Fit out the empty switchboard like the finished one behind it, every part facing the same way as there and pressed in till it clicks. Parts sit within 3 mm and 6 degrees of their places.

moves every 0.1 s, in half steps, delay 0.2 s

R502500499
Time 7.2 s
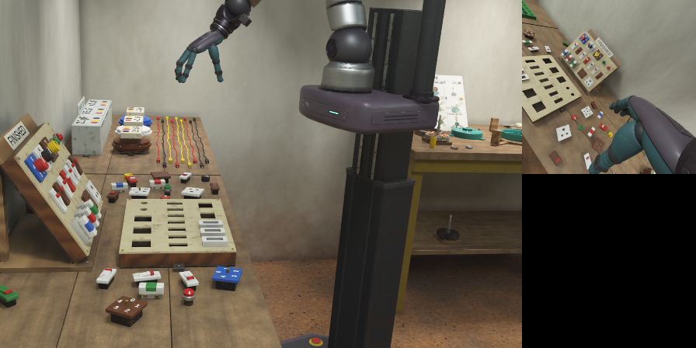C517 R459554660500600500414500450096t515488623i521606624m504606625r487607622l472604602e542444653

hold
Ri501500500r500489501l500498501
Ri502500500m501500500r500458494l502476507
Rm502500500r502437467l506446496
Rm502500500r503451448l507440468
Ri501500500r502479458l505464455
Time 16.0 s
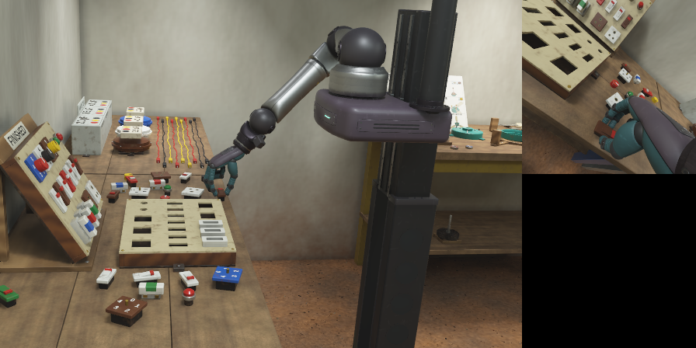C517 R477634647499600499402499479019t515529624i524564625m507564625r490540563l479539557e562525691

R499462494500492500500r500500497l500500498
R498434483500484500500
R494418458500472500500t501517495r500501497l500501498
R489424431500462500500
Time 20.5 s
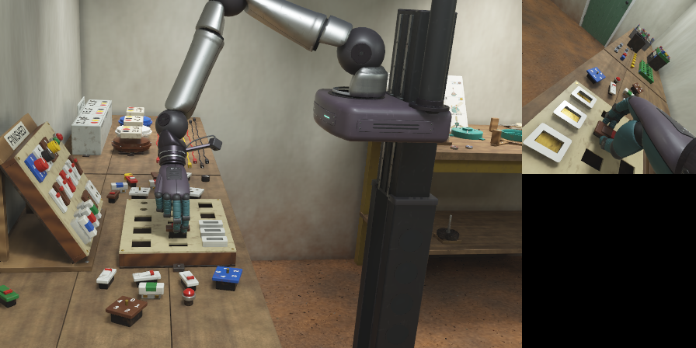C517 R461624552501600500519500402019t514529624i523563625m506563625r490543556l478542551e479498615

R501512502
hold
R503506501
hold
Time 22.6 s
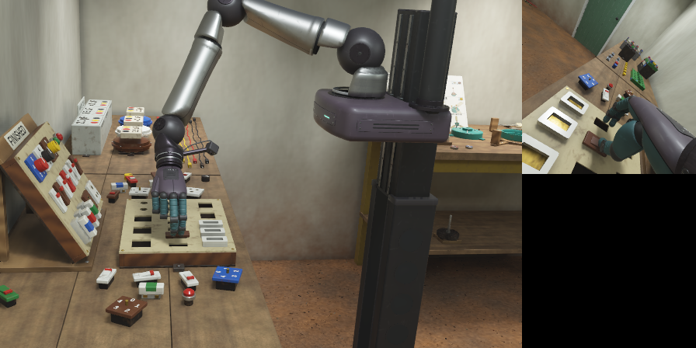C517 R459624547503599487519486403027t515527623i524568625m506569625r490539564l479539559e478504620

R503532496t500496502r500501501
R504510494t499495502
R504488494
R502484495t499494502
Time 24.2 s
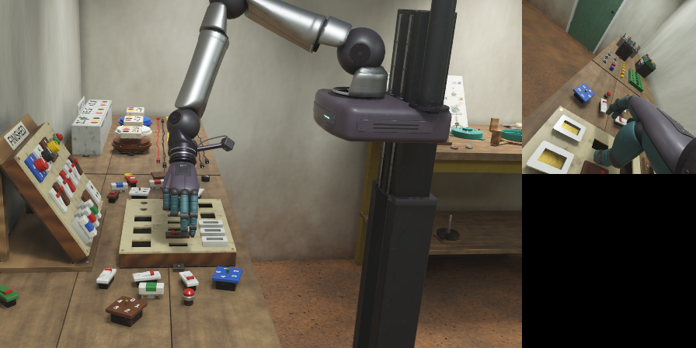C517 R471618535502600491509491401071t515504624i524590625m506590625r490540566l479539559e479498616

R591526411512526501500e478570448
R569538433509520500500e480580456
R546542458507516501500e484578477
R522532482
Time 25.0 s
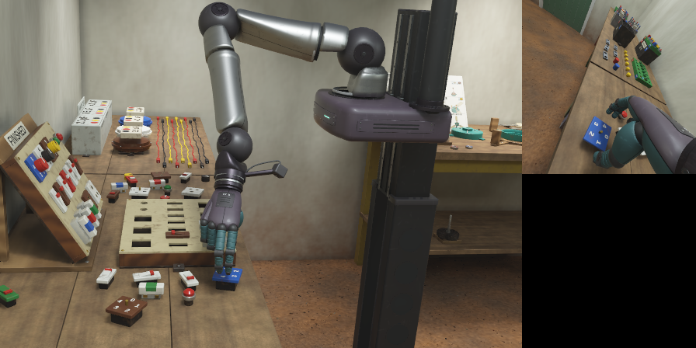C517 R490625515500600500488500401072t515503624i524591625m506591625r490540566l479539559e474514606

hold
R502518504t500506500i500495500m500495500
R500536504
R502544504t500506500i500495500m500495500
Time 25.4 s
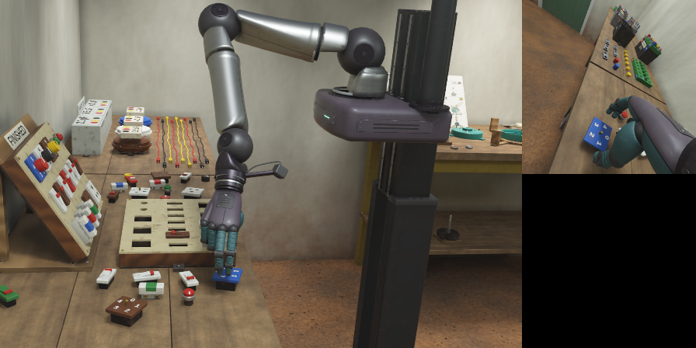C517 R490625515501600500488500401072t515503624i524590625m506590625r490540566l479539559e474515606

R499536503t500505500i500495500m500495500
R501522502t500505500i500495500m500495500
Rt500504500i500495500m500495500
Rt500504500i500495500m500495500
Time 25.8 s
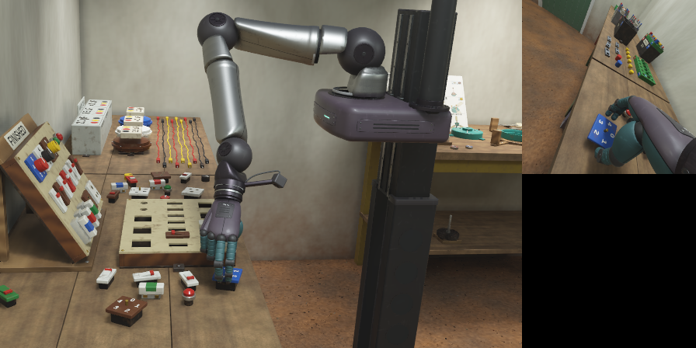C517 R490632515501600500488500401056t515512624i524582625m506582625r490540566l479539559e474521606

Rt500504500i500495500m500495500
Rt500503500i500499500m500499500
Rt501511499i500496500m500496499r500500498l500500499
Rt501519497i499493499m500493498r500500497l500500497
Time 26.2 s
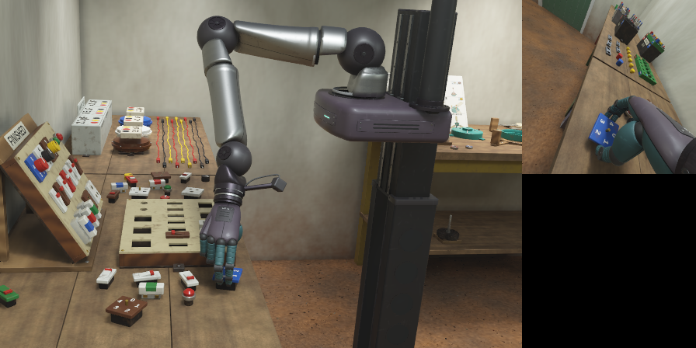C517 R490633515501600500488500401051t515513624i524579626m506579625r490540565l479539559e474522606

Rt502521497i499491499m500491498r500500497l501500497
R503496501t501521496i499489498m500489497r500500497
R501490502r500500497l501501498
R496464505501496502500l500500498
R485436510501494502500r500500497l500500498
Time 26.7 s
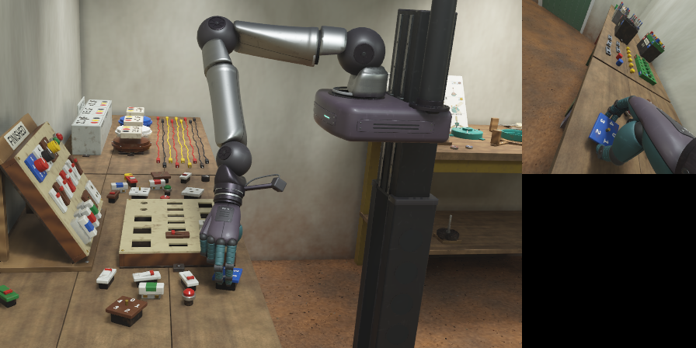C517 R490632515501600500488500401049t515515624i524578625m506579625r490540561l479539556e474521606

R459424525500490500500l500500498
R432428539500486500500
R407448550500482500500r500501498l500501498
R391464556500482500500
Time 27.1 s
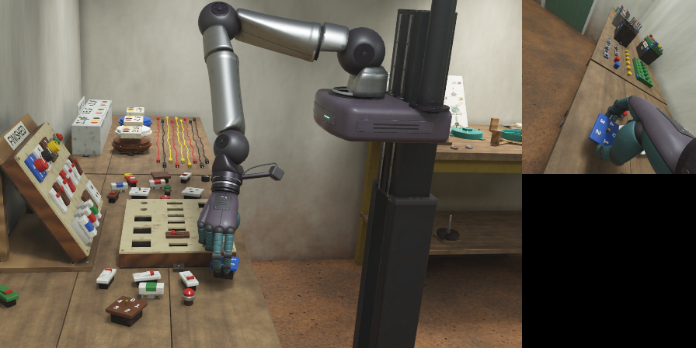C517 R487624517500600500492500400049t515515624i524578625m507578625r490540559l479540553e476505604

R386480558500482500500e523438466
R385490561500482500500r499501499l500501499e514466470
R385496561500482500500e505490475
R385500561500482500500e497510481
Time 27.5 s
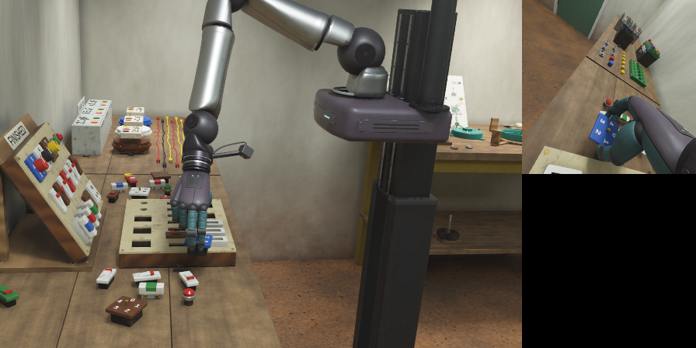C517 R469618526500600500502500400049t515515624i524578625m507578625r490541557l479541552e480493599

R391504560500482500500t502521497r500502499
R400508556500484500500
R424512544500486500500
R447516532500490500500
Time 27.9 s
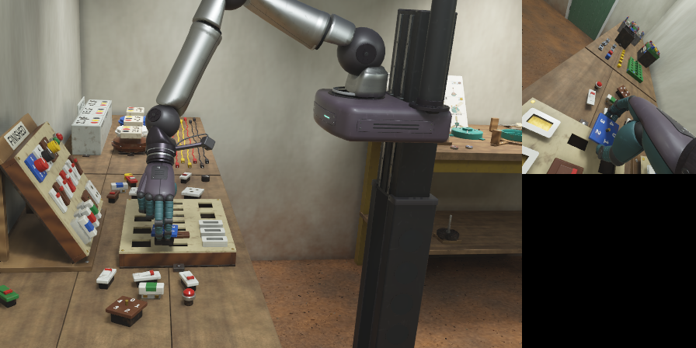C517 R450618535500600500512500401049t515515624i524578625m507578625r490543556l478541551e479495597

R472512519
hold
hold
R501498502501500502500
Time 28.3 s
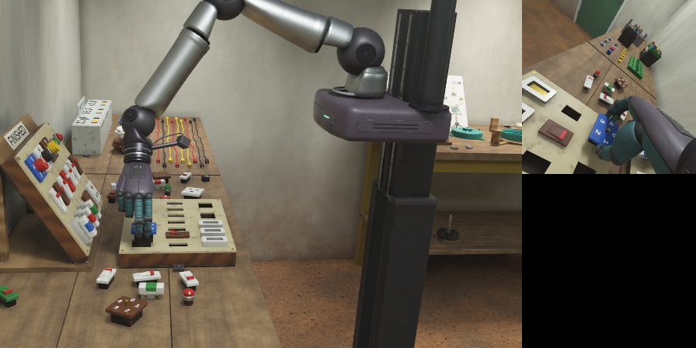C517 R442621540500600500518500402049t515515624i524578625m507578625r490543556l478541551e478500597

hold
hold
R501498502500500500500
hold
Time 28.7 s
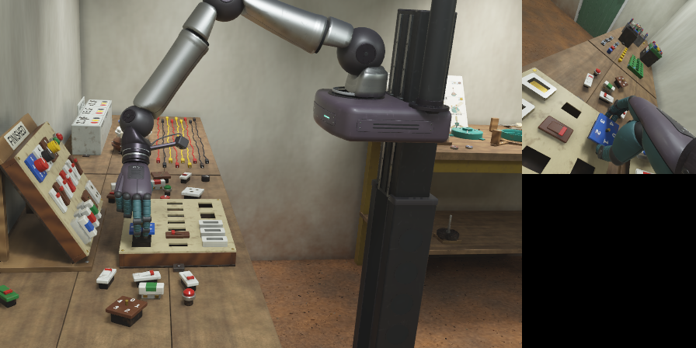C517 R441621540500600500518500402049t515515624i524578625m507578625r490543556l478541551e478500597

hold
R502500499
R501502497501500497500
R500506496
R499508498
R500510500499500498500
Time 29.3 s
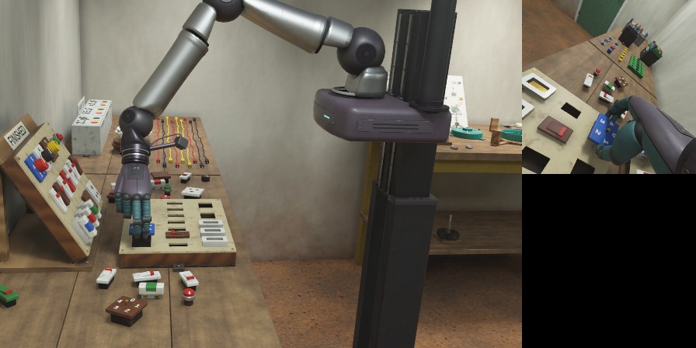C517 R441621540501600501518500402049t515515624i524578625m507578625r490543556l478541551e478500596

R501510502
R501510502
R501510502
R501510502
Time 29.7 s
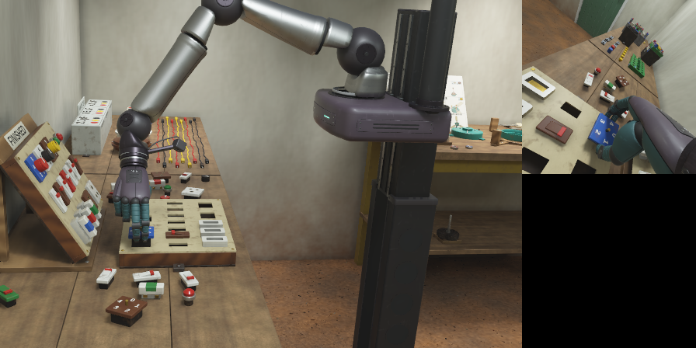C517 R441623540502600500518500402049t515515624i524578625m507578625r490543556l478541551e477502596

R503510501
R503512501
R503512501
hold
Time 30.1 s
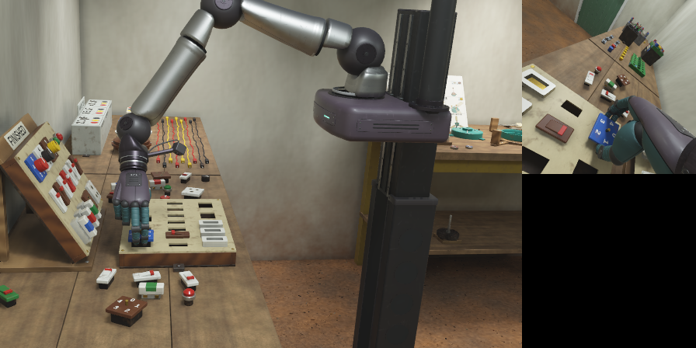C517 R441626539502600500518500402049t515515624i524578625m507578625r490543556l478541551e477504596

R501504502
hold
hold
hold
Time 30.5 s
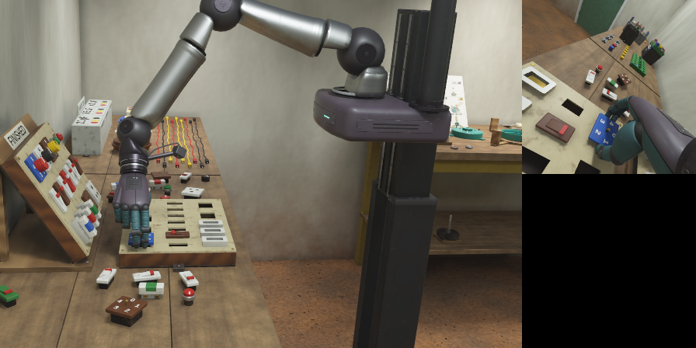C517 R441627539502600500518500402049t515515624i524578625m507578625r490543556l478541551e476505596

Rt501516498i500492500m499493499
R503496501t500506500i500497500m500497500
Rt500499500i500501500m500501500
R503492501t500497500i500503500m500503500
R501476502t500496500i500505500m500505500
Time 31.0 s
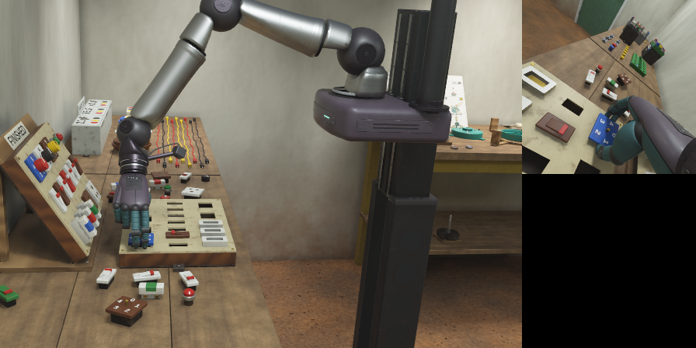C517 R441627539502600500518500402050t515513625i524579626m506579625r490543556l478541551e476505596

R501462502
R502464504m500502500r500499502l500499501
R504478503r500497503l501497503
Rr500499505l501498505
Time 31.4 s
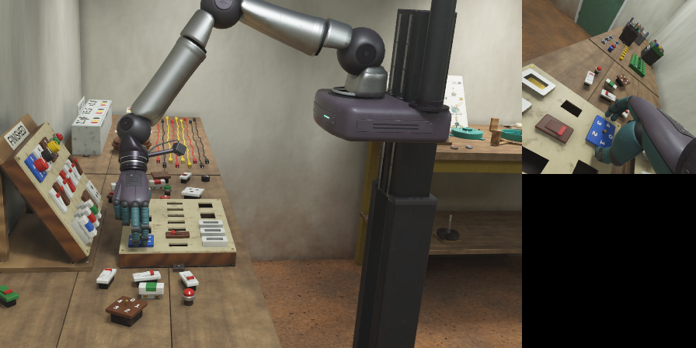C517 R441622539502600500518500402059t515510625i524584626m506584625r490543556l478541551e477502596

Rr500499503
Rr500500502l500500502
Rt500501500r500500502l500500502
R506490486t500511500i500490500m500495500r500499505l500500504
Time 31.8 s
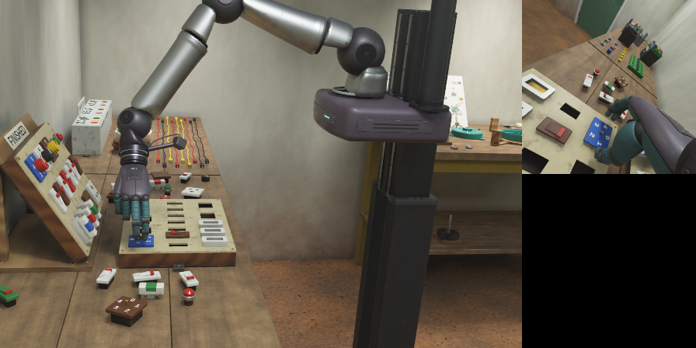C517 R441621540502600500518500402060t515509625i524584626m506584625r490541561l479539556e477501597

R516478456500502500500
R529472420501504502500t500504500i500495500m500495500e514478448
R540476390501506502500t500503500i500498500m500495500e516482431
R546488371499506503500t500499500m500498500e519492418
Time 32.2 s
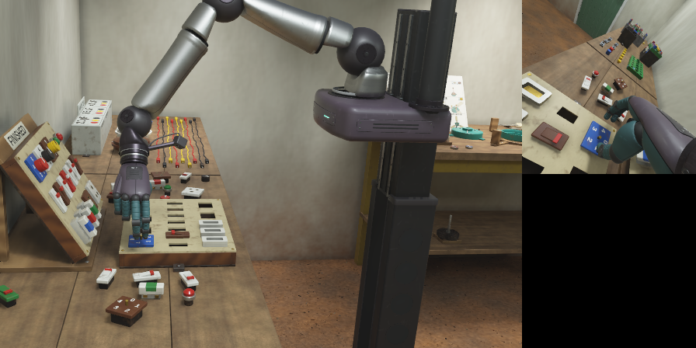C517 R443619534502600500517500401044t515518625i524575626m506579625r490540566l478539560e478499593

R549498363498508501500t501505499i499496499m500498499l501500499
R547512368498508501500t500501500i500499500m500499500l501500500
R544528376t500507499i500496500m500496500r500500499l500500499
R537542400499506503500t500499500i500501500m500498500r500501500l500500501
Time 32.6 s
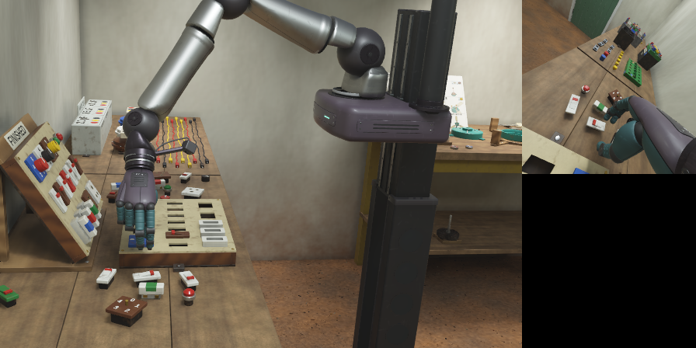C517 R451619510501600500512500401039t515520624i524573625m506575625r490540566l479539559e481499580

R526552433m500499500
R514544466499504503500r500500501
R505528488
R504510498l500500499
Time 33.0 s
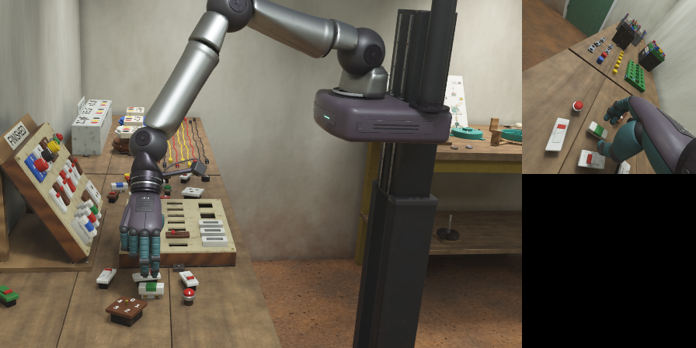C517 R454627498500600500510500401039t515520624i524573625m506574625r490540566l479539560e482506570

hold
hold
hold
R501514502t500505500i500496500m500495500
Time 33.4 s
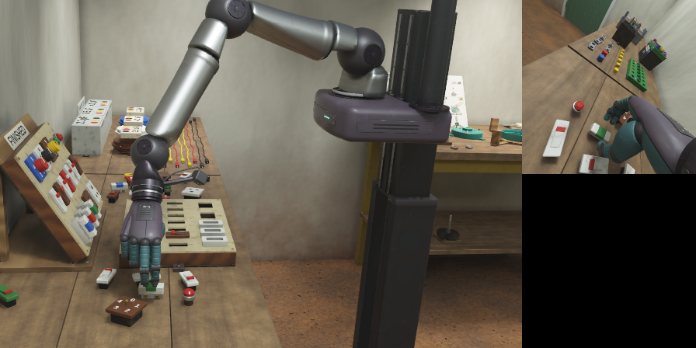C517 R455628498500600500510500400039t515520624i524574625m506574625r490540566l479539559e482508570

R501528502
R501534502t500505500i500496500m500495500
R501528502t500504500i500496500m500495500
Rt500504500i500496500m500495500
Rt500504500i500496500m500495500
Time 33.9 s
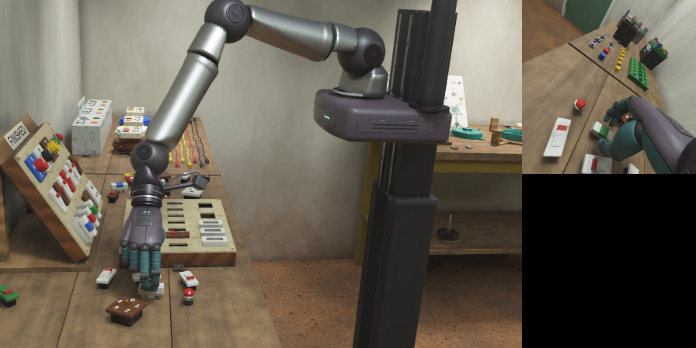C517 R454632498500600500510500400027t515526624i524568625m506567625r490540566l479539559e481512570

Rt500504500i500496500m500495500
Rt500504500i500496500m500495500
Rt500504500i500496500m501500500
Rt500499500i500495500m500501500
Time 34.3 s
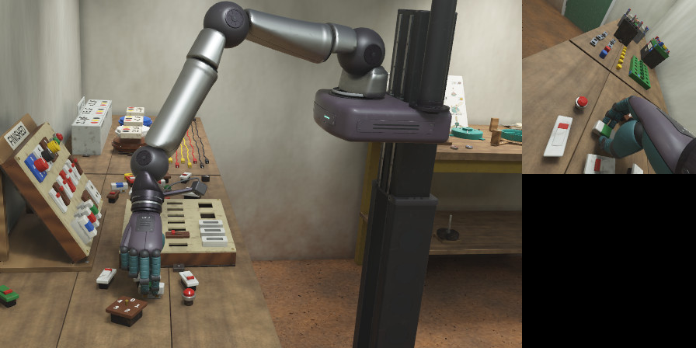C517 R454633498500600500510500400019t515529624i524564625m506562625r490540566l479539559e481513570

Rt500504499i500499500m500497499
R502490504t501512496i499496498m499493497r500500498l500501498
R505460509t502520494i498493497m499490496r500500497l501500497
R508424520t502521493i498491497m499490496r500500497l501501497e508428516
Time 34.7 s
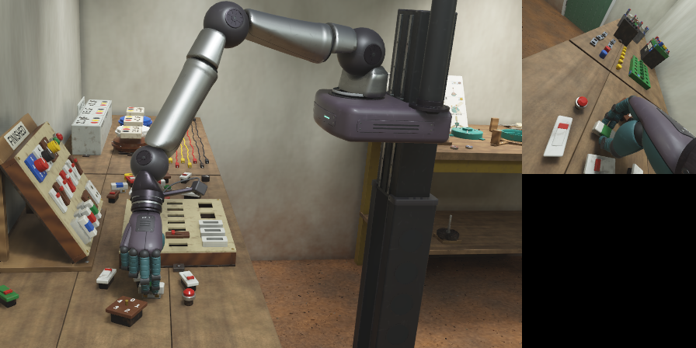C517 R454633498500600500510500400016t516530624i524562625m506561625r490540566l478539559e481513570

R517406550t501519494i499491497r500500497l501501498e507406539
R525410584499498498500r500500497l500500498e503402568
R534436615499496498500r500500497l500500498e497418596
R541460632499494498500r500500497l500500498
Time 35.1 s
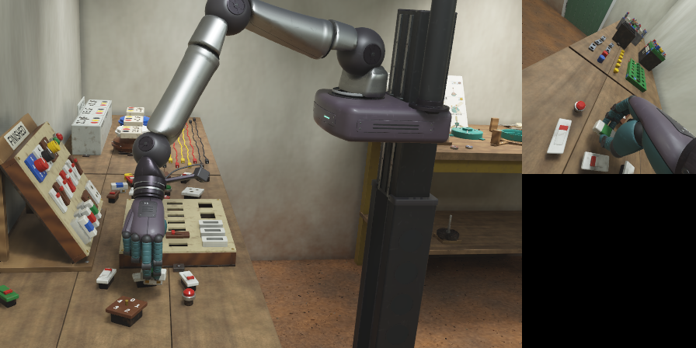C517 R456622502499600500510500400015t516532624i523562625m506561625r490540562l479540556e482500576

R544480639
R545490641500496500500r500501497l500501498
R546496643500496500500
R546498643500494500500
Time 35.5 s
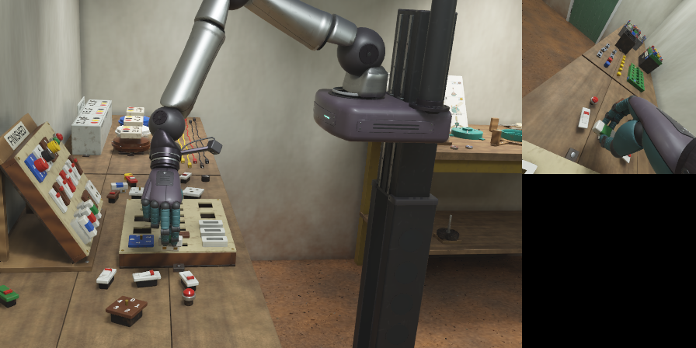C517 R462616523500600499512499401015t516532624i524562625m506561625r490540559l479540553e481491595

R544500644r499501499l500501499e514480610
R543500642502496499500e520482604
R543504637502496499500e523486598
R541506628r500502499e524492591
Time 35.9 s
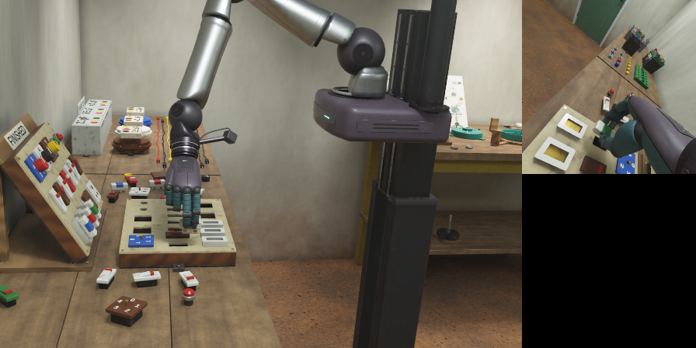C517 R469616546500600499515499401015t516532624i524562625m506561625r490541557l478542552e483488615

R535512603499496498500
R525516575
R515514542
hold
